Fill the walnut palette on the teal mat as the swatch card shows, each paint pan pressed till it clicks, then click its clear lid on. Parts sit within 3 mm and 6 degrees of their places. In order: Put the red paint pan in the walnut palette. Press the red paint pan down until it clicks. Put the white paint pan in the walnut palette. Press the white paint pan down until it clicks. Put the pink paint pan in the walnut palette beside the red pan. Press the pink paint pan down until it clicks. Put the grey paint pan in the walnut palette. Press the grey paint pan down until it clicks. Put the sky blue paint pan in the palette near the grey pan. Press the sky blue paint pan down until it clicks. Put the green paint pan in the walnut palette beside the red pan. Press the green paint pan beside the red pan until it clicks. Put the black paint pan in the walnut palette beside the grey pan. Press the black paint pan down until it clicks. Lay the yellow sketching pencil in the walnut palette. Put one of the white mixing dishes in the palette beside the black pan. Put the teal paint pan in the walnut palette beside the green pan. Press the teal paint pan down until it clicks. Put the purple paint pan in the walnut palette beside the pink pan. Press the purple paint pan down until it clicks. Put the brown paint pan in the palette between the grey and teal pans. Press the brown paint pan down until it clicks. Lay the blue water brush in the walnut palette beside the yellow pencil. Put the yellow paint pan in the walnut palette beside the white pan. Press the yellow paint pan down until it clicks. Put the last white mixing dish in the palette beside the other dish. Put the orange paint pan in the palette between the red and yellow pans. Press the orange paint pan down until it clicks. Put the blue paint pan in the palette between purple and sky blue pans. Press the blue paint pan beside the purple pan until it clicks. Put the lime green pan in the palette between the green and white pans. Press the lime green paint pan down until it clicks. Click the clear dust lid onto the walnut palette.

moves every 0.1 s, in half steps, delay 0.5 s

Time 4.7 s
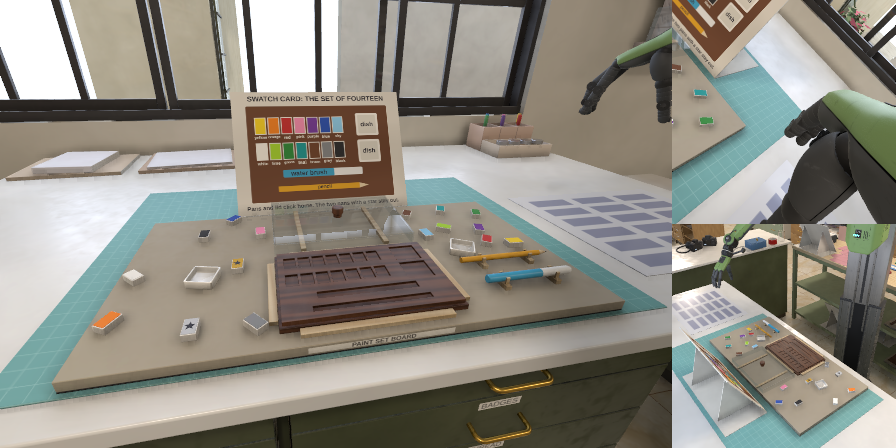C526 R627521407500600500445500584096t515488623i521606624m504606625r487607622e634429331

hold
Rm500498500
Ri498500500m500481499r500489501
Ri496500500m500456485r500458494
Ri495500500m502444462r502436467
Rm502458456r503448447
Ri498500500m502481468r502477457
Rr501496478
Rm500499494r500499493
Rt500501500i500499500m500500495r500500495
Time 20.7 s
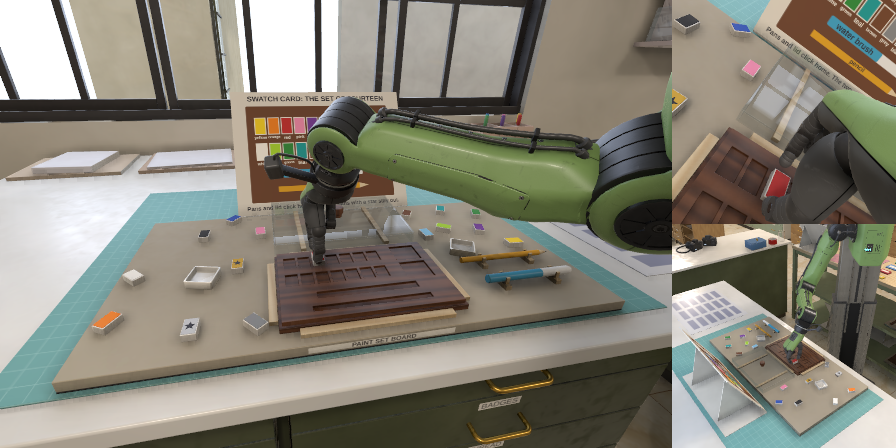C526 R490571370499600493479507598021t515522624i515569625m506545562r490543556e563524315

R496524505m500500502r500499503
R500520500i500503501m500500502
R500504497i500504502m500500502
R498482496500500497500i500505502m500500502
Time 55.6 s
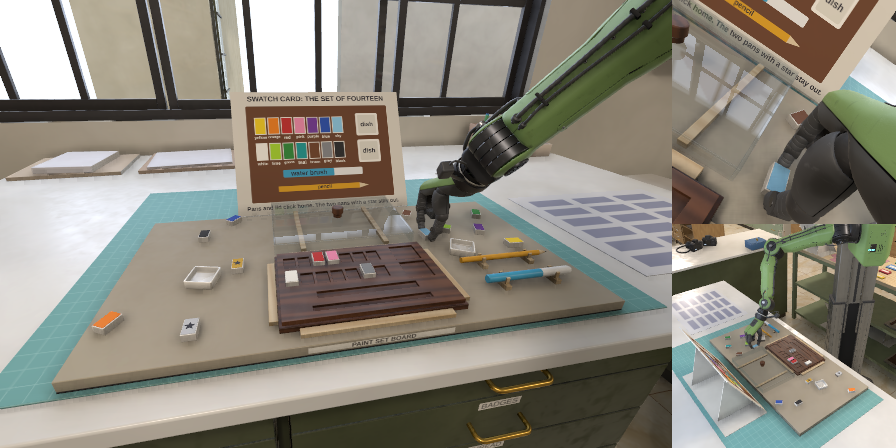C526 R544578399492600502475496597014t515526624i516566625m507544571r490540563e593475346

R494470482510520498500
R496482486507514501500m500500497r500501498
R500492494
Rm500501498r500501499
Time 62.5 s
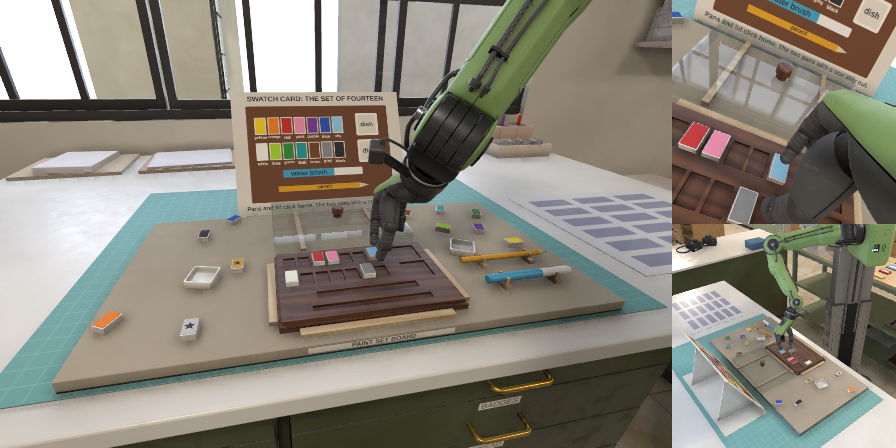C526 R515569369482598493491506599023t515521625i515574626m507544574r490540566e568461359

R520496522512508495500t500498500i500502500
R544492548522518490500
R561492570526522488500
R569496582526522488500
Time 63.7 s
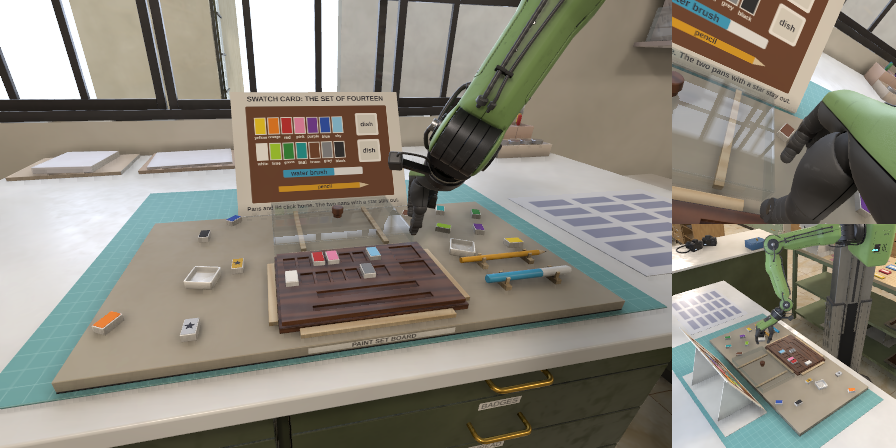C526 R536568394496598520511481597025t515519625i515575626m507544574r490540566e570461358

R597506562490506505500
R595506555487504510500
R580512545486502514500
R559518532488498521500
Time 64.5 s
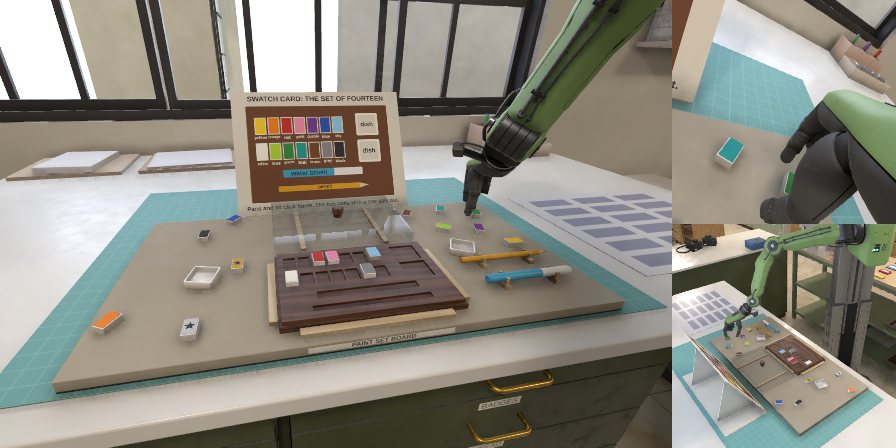C526 R574572422497599516523485596025t515519625i515575626m507544574r490540566e580467352

hold
hold
Rt500506500i500495500
Ri500494500
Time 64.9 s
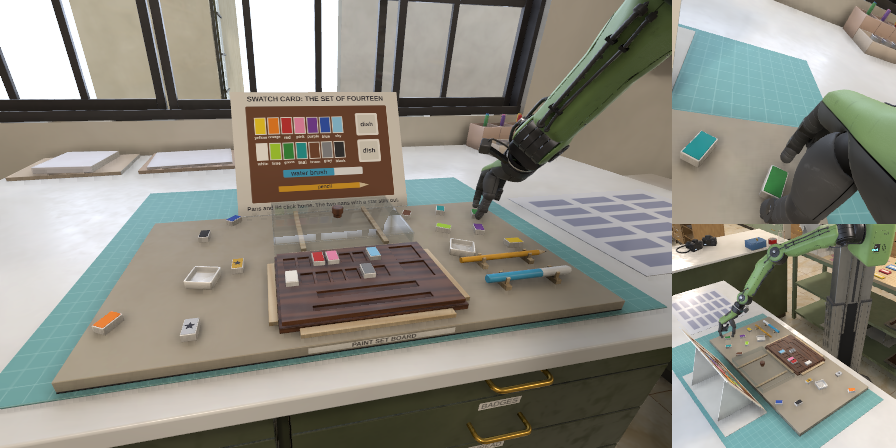C526 R580577425482598510523495597025t515519625i515575626m507544574r490540566e583478346

Rt500507500i500494500
Rt500506500i500494500
Rt500503499i500497499
Rt500507498i501492498m500500499r500500499
Rt501511497i502488497m500500497r500500497
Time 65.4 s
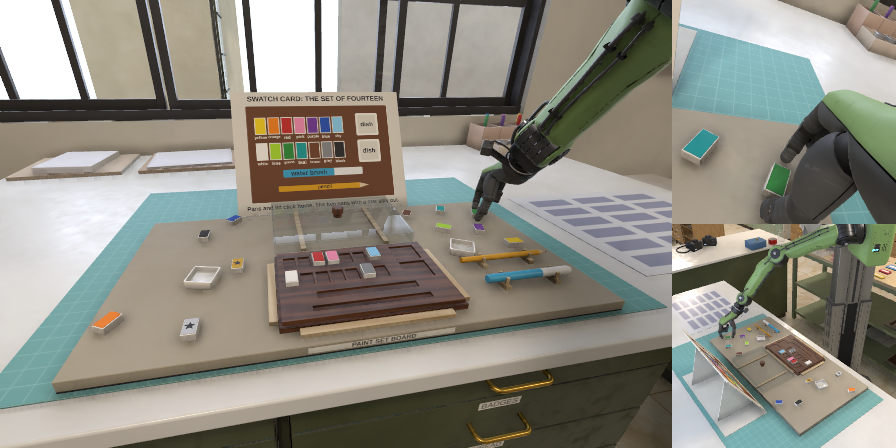C526 R580578425481598510523495597024t515520625i515574626m507544574r490540566e583481345

Rt501513497i502487497
R500496500t501513497m500500497r500500497
R496486499503502490500m500500497r500500497
R488474495505502478500m500500497
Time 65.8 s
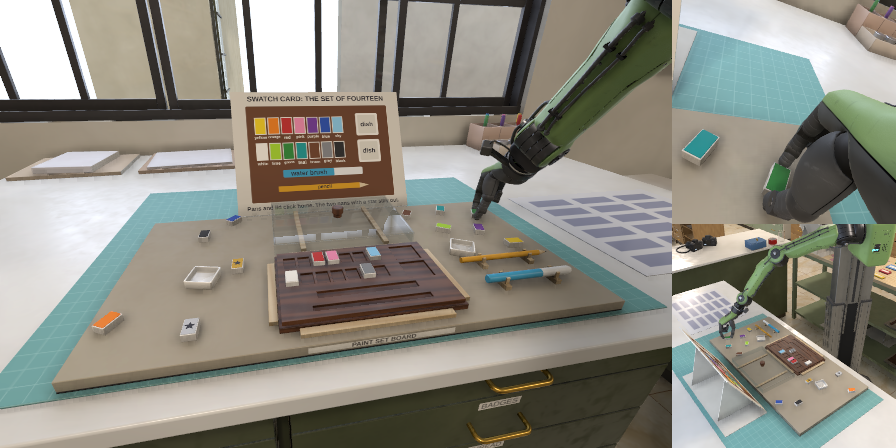C526 R579577425481598510523495597015t515526625i515568626m507544574r490540566e583481345

R470472485509502474500m500500497r500500497
R451478471512500476500
R428484455514498480500m500500497r500501497
R415488443513496485500
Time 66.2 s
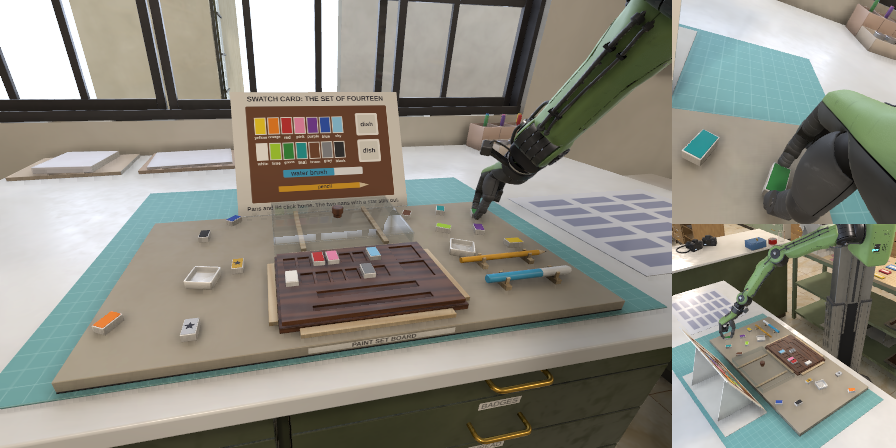C526 R579577425481598510523495597014t515527624i516567625m507544571r490540563e583480345

R410488436511494491500
R408488435508494496500m500501498r500501499
R408488432504492498500
R409488431502490501500
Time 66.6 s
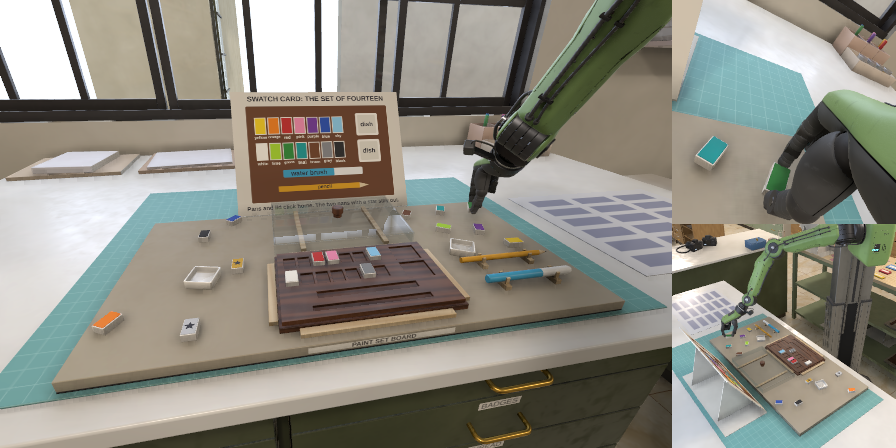C526 R574573423496599516523485596014t515527624i515567625m507544567r490540559e581469350

R411486432499488502500t502513497m500500499r500501499
R412486431496488505500
R413488429492488509500
R415490427490486512500
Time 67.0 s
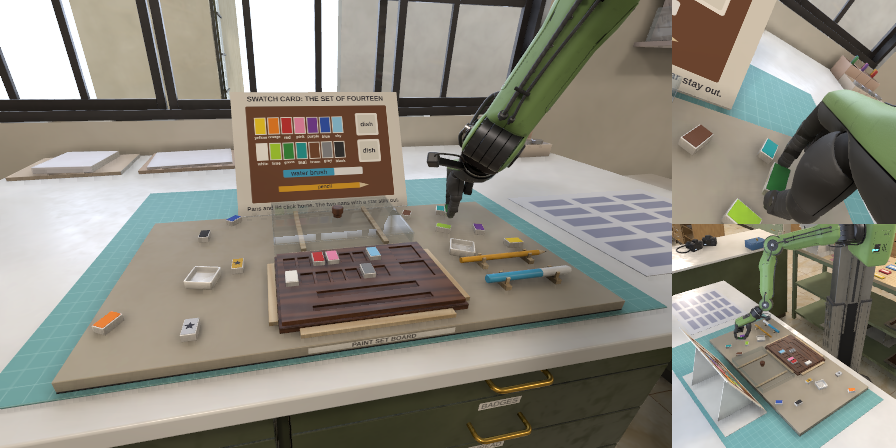C526 R557570411503597524518476595014t515527624i515567625m507544565r490542557e576464355

R416492429486486514500
R415496427484484515500
R416498429482482519500
R417500427480482520500
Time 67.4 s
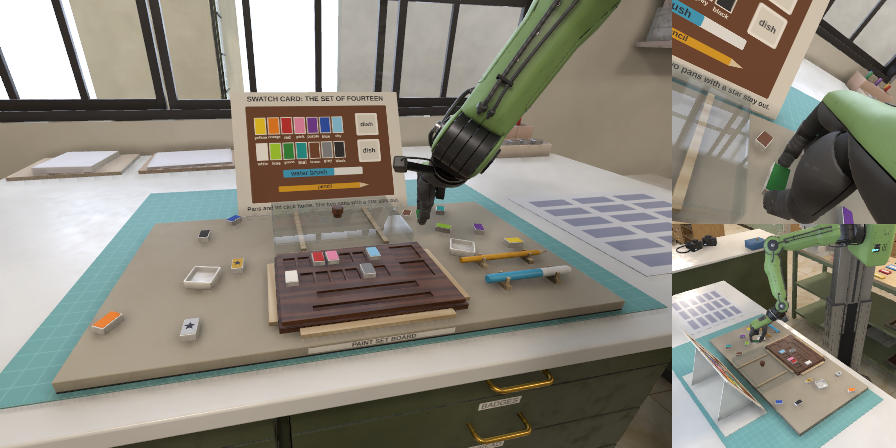C526 R538567397500597525511476596014t515527624i515567625m507545563r490543556e573464356

R419504429479480522500
R419510429479478522500
R425518437481476523500
R438524447483478523500
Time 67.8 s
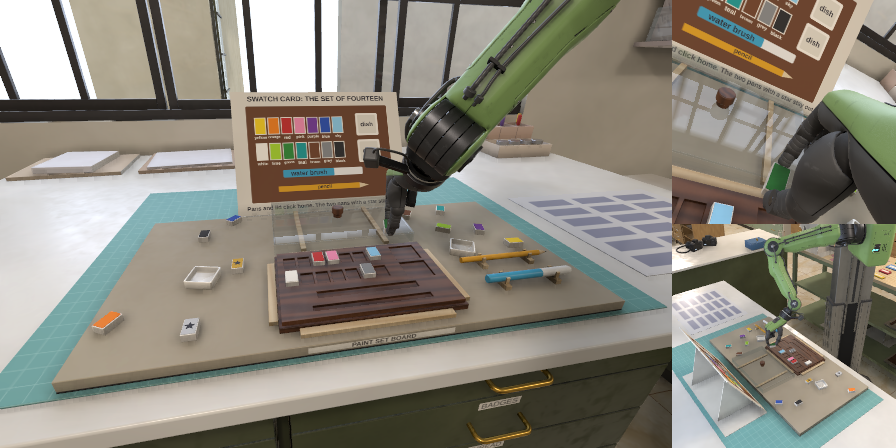C526 R520566382489598515503485599014t516527624i515567625m507545563r490543556e574468355

R463518469490486515500
hold
R497500500
hold
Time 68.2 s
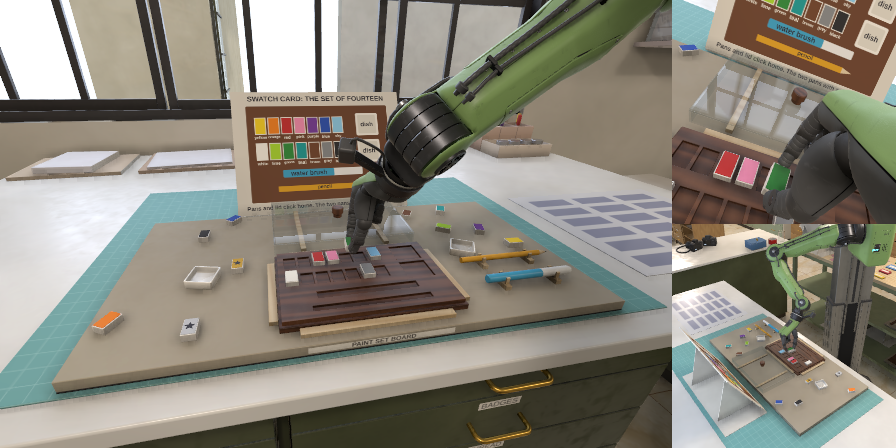C526 R503566366475597499491499600014t516527624i515567625m507545563r490543556e578478349

hold
hold
R501510498501500498500
R500520497501502496500
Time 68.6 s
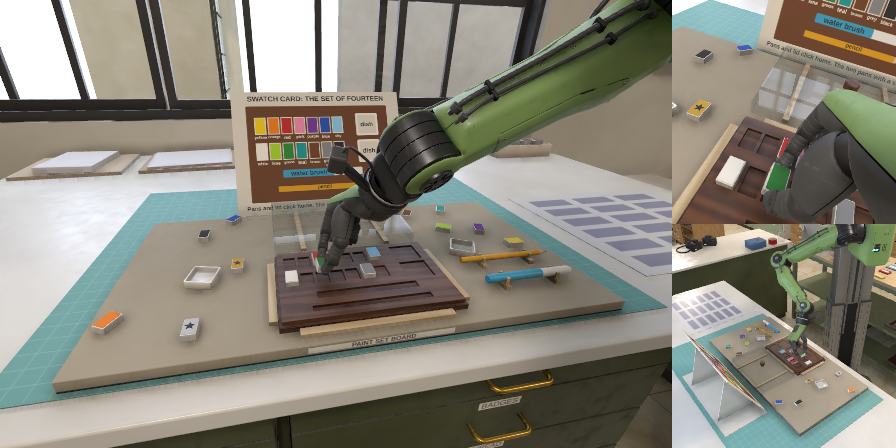C526 R494570358465593488480505598014t516527624i515567625m507545563r490543556e581488342

R500522497
R498516499501500498500
R500510503
R502504504
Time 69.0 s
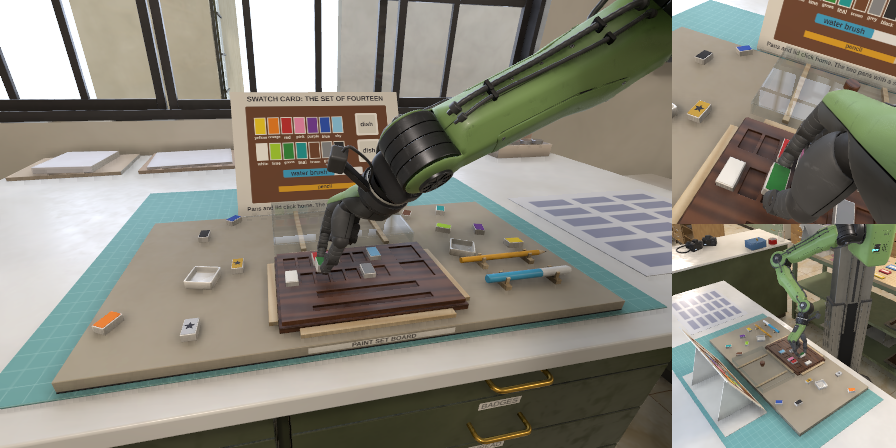C526 R494570359465593488480505598014t516527624i515567625m507545563r490543556e581488343

R503500505
R503500505
hold
hold
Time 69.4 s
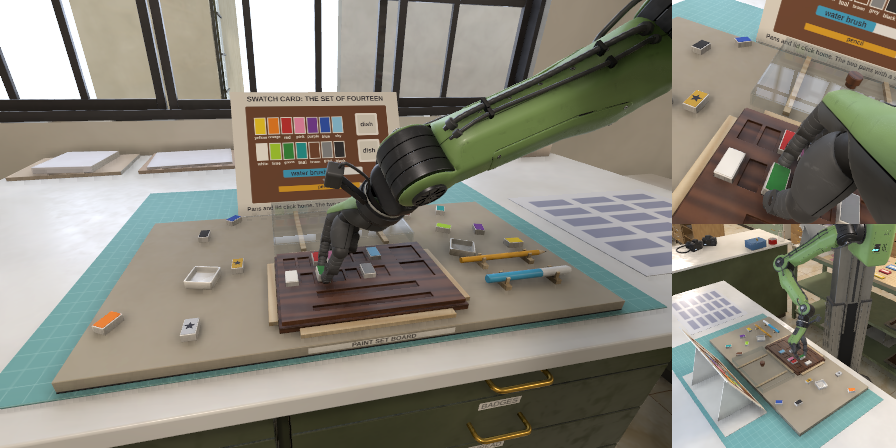C526 R494574358467594489481505598014t516527624i515567625m507545563r490543556e581493338

Rt500510498i501491498
Rt500503499i500497499
Rt500499500i500501500
Rt500498500i500502500
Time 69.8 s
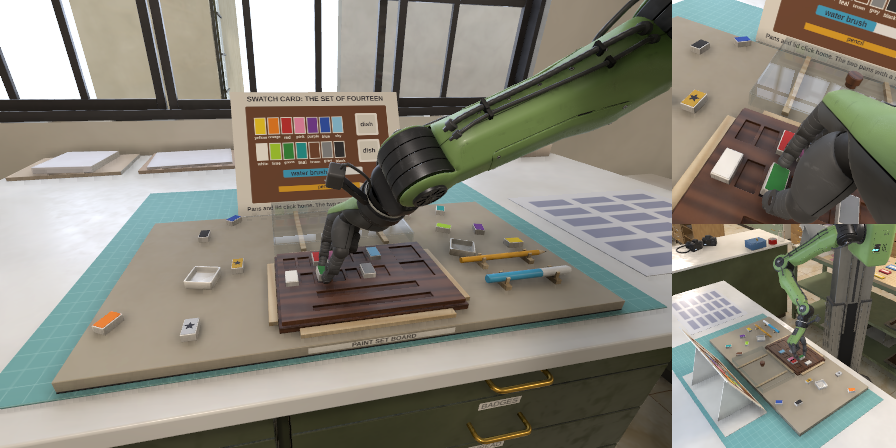C526 R495574359467594489480505598014t516526625i516566625m507545563r490543556e581493339

Rt500498500i500504500
Rt500497500i500504500
Ri500504500
hold
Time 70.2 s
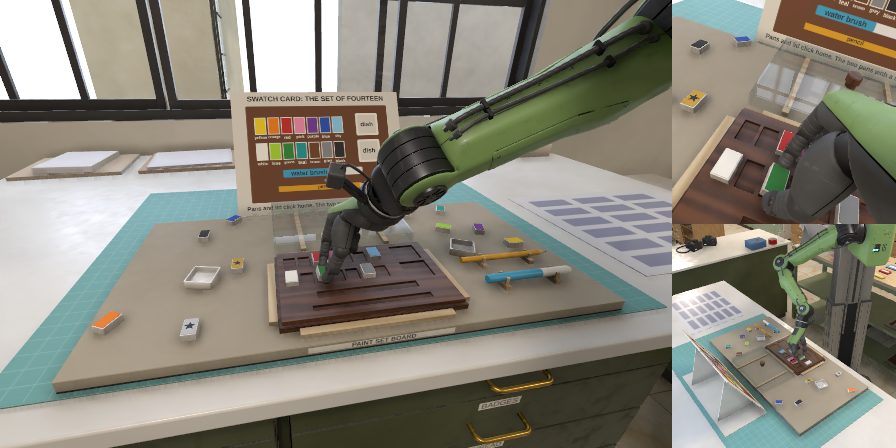C526 R495574359467594489480505598016t516525625i515566625m507545563r490543556e581493339

R500498500
R500486500i500503501
R500474494499500502500i500503501
R501474472491500508500m500500501r500500501
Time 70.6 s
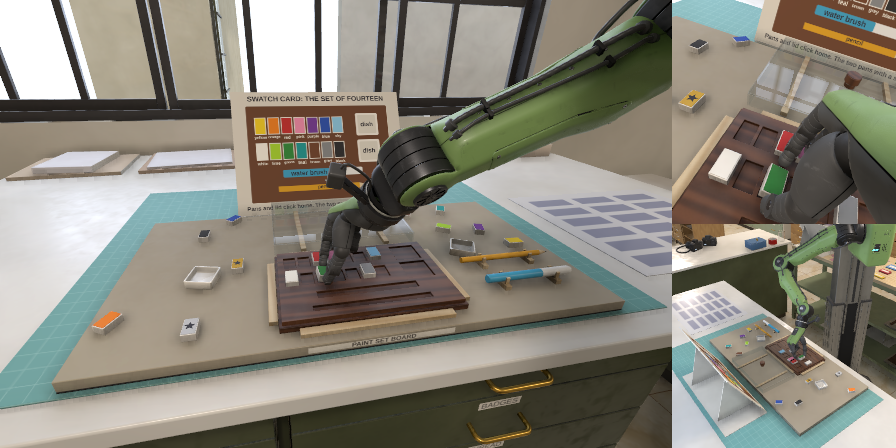C526 R495574359467594489480505598020t516522625i516570625m507545563r490543556e581493339

R502486452482500511500i500499500m500499505r500498505
R504502461487500510500t499500500m500498507r500499505
R503512484m500498508r500499505
R501522498499500502500m499500506r500499505
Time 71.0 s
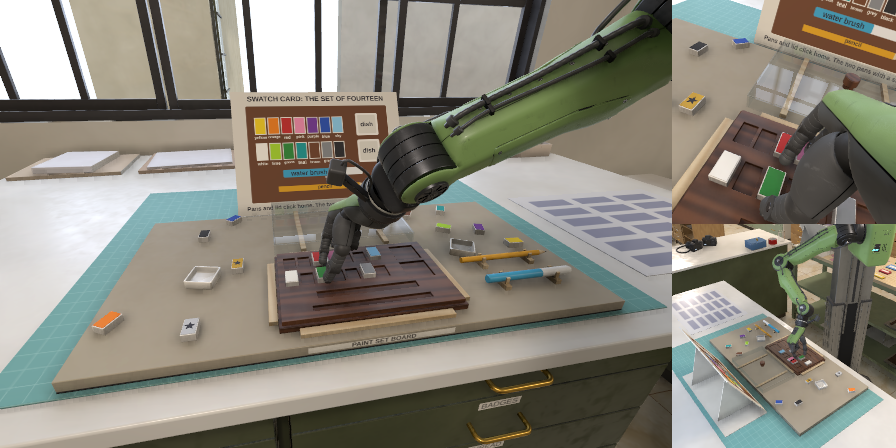C526 R495572360467594489481505598023t516521625i516572626m507545563r490543556e581492340

R500526500m499501504r500499505
R503522500i499501500
R503516497i499503500
R504494498i498504501
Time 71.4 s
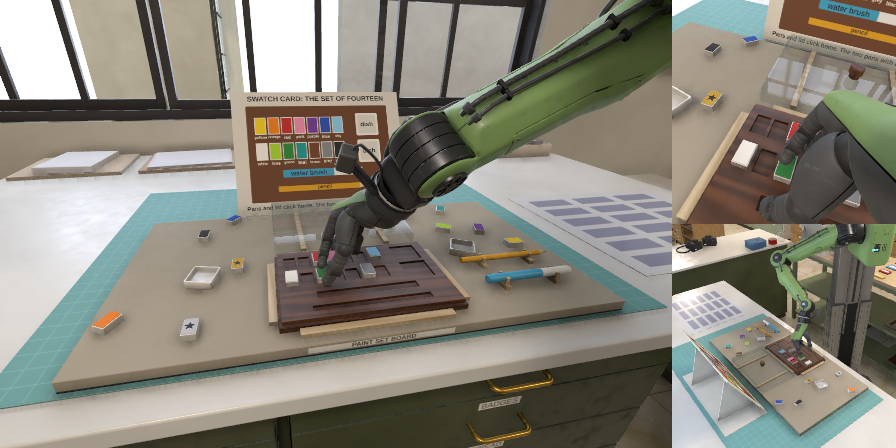C526 R495570352462590481480512597022t516521625i516572626m507543568r490542560e583487342

R505474497497502497500i498505501
R505472497i499503501
Ri500499500
Rm500500501
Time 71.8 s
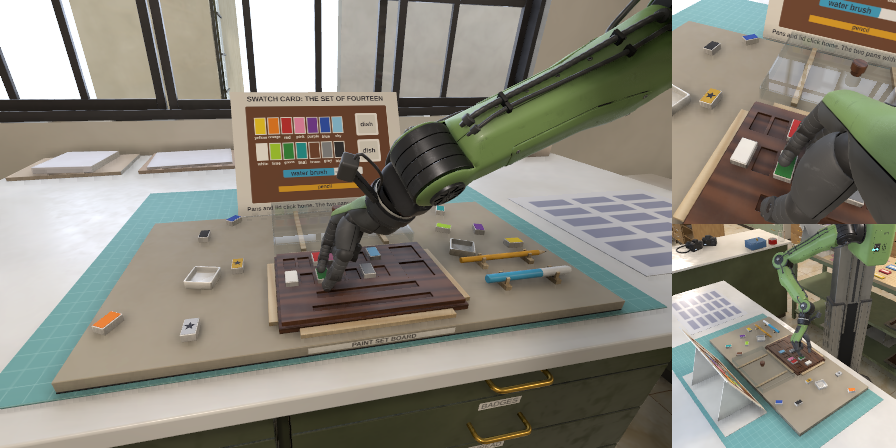C526 R495572353461590482480511597021t515521625i516569624m506544573r490541566e583491339

R501498498
R493500505503500500500t500498500i500502500
R465500523510500501500
R435502542519502503500
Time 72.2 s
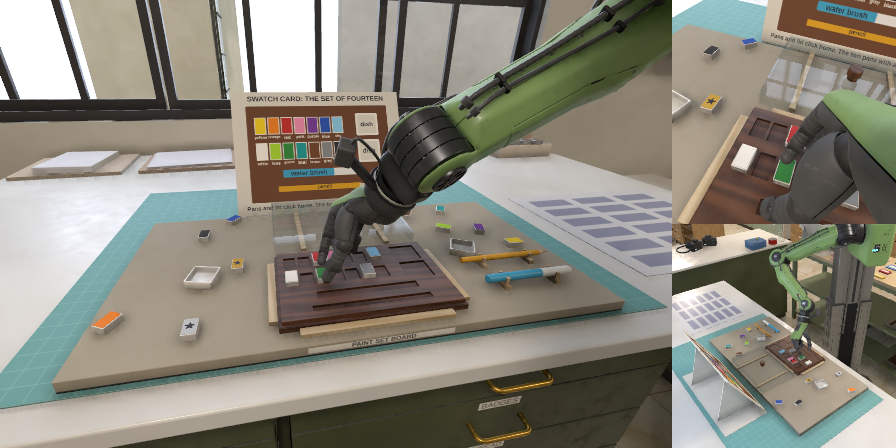C526 R495568353462590482481512597023t515521625i515573626m506544574r490541566e582485344

R414502555520504504500
R408502559517504501500
R406502564514504502500
R407500566512502502500
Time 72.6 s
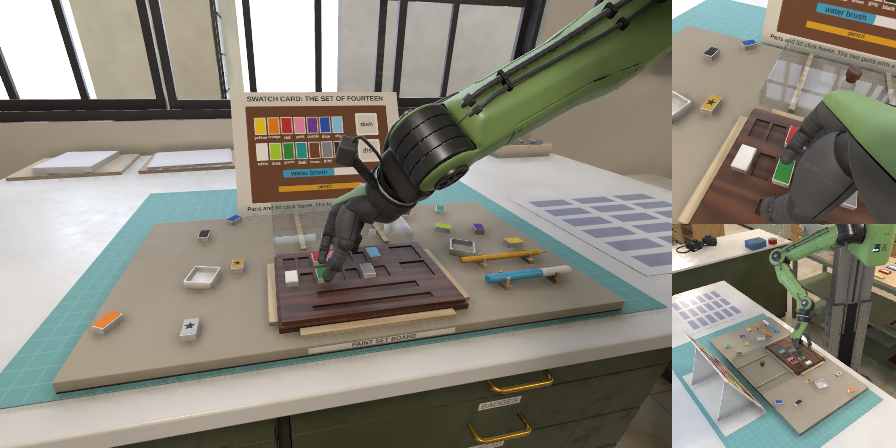C526 R494568353462591483481511598024t515520625i515573626m506544574r490541566e582484344

R409498567512502502500
R409496567510504501500
R409494567
R408494569505504497500
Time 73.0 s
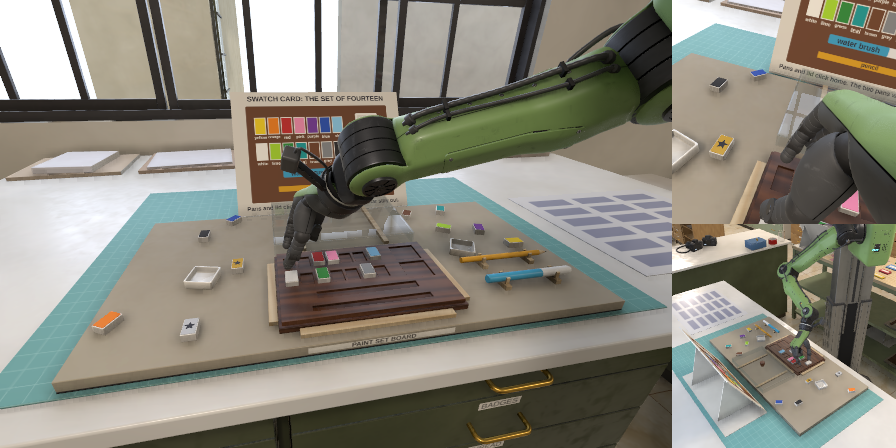C526 R478569365460591495483498599025t515519625i515574626m506544574r490541566e574502336

R409498570504502495500
R413502565501500493500
R428514557499500489500
R444524544496498486500
